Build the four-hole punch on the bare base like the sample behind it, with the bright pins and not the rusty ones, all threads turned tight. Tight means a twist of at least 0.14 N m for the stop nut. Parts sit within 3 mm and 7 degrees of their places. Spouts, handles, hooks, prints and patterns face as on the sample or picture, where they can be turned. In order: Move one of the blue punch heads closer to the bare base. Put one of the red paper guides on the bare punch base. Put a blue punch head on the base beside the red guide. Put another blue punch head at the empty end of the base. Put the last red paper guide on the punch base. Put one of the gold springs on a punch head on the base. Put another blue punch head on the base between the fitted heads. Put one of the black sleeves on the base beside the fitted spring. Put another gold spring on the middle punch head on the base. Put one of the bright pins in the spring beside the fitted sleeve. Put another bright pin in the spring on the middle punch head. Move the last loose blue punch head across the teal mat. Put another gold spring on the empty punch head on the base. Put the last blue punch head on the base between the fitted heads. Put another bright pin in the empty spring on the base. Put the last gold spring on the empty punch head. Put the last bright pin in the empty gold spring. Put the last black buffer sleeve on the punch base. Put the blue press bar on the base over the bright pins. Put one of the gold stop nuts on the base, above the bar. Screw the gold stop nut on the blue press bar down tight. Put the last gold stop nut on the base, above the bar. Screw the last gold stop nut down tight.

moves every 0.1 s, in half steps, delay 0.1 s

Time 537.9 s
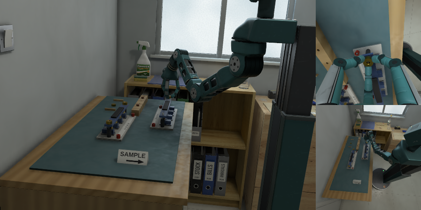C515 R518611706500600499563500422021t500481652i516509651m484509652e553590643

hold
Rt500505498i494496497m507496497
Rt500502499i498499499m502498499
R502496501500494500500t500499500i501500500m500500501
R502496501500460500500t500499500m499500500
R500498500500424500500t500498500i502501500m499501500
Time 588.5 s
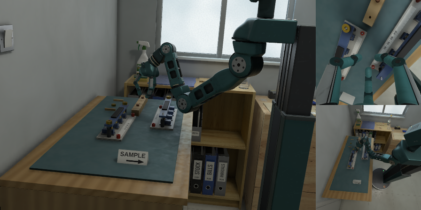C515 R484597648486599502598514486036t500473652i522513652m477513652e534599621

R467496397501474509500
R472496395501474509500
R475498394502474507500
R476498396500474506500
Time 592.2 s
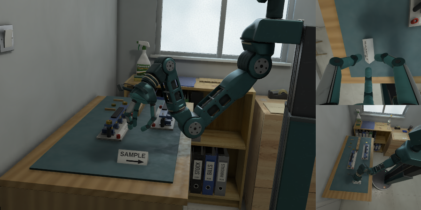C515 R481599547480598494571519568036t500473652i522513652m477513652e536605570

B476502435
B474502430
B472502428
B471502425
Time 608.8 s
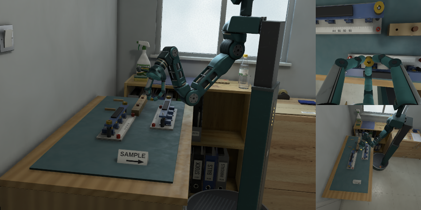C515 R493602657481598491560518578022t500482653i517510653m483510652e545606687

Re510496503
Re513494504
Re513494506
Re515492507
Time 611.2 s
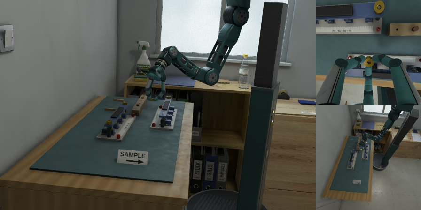C515 R493602657482598491560518578022t500482653i517510653m483510652e570578697

Ri496496498m503499499e517464507
Ri496496498m503499499e513468506
Ri496496498m503499499e511474506
Ri496496498m503499499e508480502
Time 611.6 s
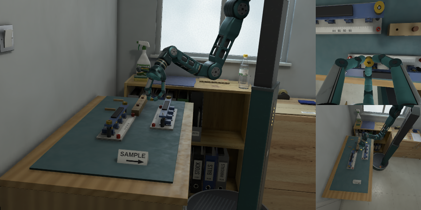C515 R493602657482598491560518578022t500482653i517510653m483510652e573571698

Ri495496498m503499499e506484502
Ri495496498m503499499e506486502
Ri495496498m503499499
R500498500i496496498m503499499
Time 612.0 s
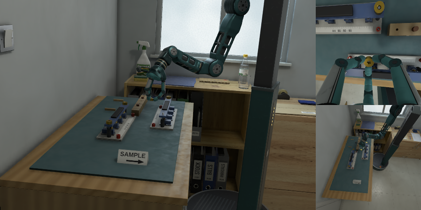C515 R493602657481598491560519578022t500482653i517510653m483510652e574568699

Ri496496498m503499499e502496501
Ri496496498m503499499
Ri495496498m503499499
Ri495496498m503499499
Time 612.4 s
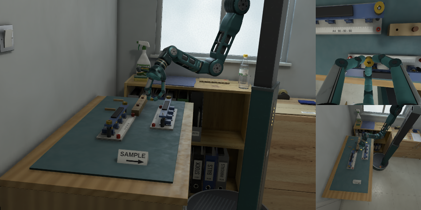C515 R493602657481598491560519578022t500482653i517510653m483510652e574568699

Ri495496498m503499499
Ri495496497m503499499
R500496500i495496497m503499499
R500490500i495496497m503499499
R503482499502494501500i496496498m504499499
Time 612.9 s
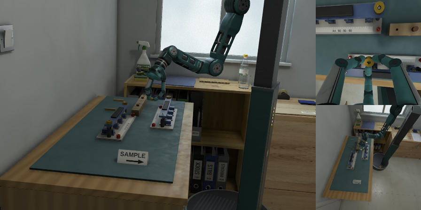C515 R493601657482598491560518578022t500482653i517510652m483510652e573568699

R504474493504484501500i496496498
R507474483506470500500i496496498
R512478474509456497500i496496498m503499499
R517486467512444495500i496496498m503499499
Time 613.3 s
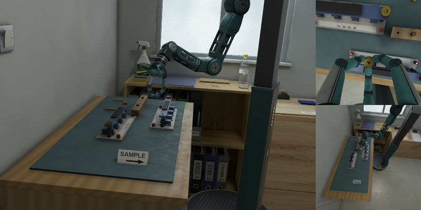C515 R495597654484598492543514589022t500482653i517510652m483510652e569566697

R518492464513438498500i496496498m503499499
R518498462511434497500i496496498m503499499
R520502462512434495500i496496498m503499499
R520506462510434495500i496496498m504499499
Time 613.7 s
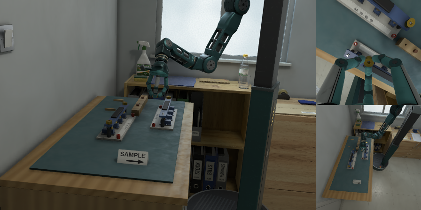C515 R499596646489599495496505600022t500482653i517510652m483510652e562562692

R520508464510434495500i496496498
R520512464508434494500i496496498
R520516462506434494500i496496498
R520520462506434494500i496496498
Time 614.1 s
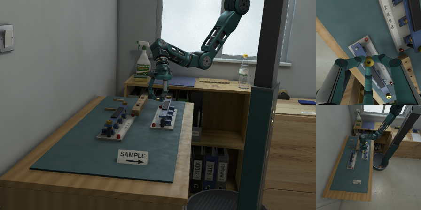C515 R504599638495600497449500586022t500482653i517510652m483510652e555556685

R518522464506436494500i496496498
R516524469504446495500i496496498
R512528476504458495500i496496498
R509524486501472496500i496496498
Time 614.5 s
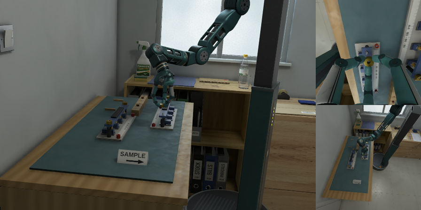C515 R507604631500600500419500559022t500482653i517510652m483510652e549548677

R504514493501486498500i496496498
R503508499500496500500i496496498
Ri496496498
Ri496496498
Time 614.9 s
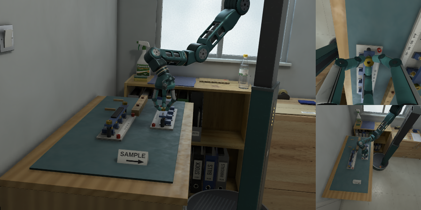C515 R508607630500600500416500554022t500482653i517510652m483510652e548547676

Ri496496498
Ri496496498
Ri496496498
Ri496496498
Ri496496498
Ri496496498m504498498
R500502500t500503499i496496498m504498498
R498504499i496496498m504498498
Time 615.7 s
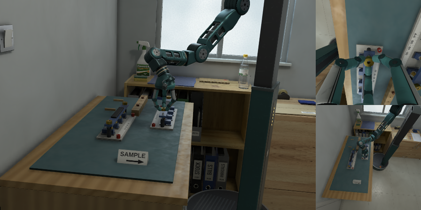C515 R508607630500600500416500554022t500482653i517510652m483510652e548547676

R498508499i496496498m503499498
R498510499i496496498
R500512500t500504499i496496498m503499499
R500510500i496496498
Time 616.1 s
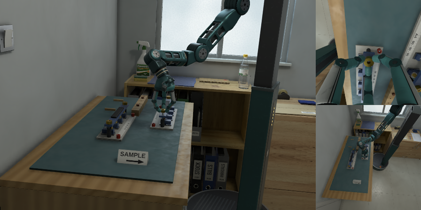C515 R508609630500600500416500554022t500482653i517510652m483510652e548547675

R500508500i496496498
R500508500i496496498
Ri496495498
Rt500504498i496496498m504498498
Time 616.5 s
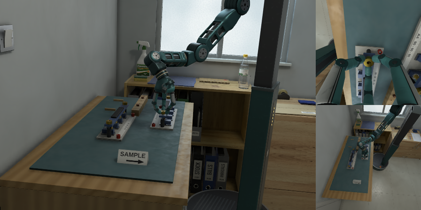C515 R508610630500600500416500554022t500482653i517510652m483510652e548546675

Ri496496498
Ri497496498
Ri497496498
Ri497496499
Ri497496499
Ri497496499
Ri497496498
R499502502500524500500t500507497i494494497m507496497
R499502502500560500500i493493496m508495496
R499500502502584501500i493494496
